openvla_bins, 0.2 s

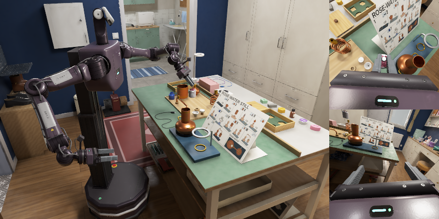R -244 212 1093, 94 -1 35, 34 10 -93, 110. L 185 -172 1556, 60 80 7, -45 42 -79, 13. Base. Camera 1634, -3 -89 -45

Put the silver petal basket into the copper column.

128 128 128 128 128 128 255 115 139 95 128 138 135 0 128 128 128
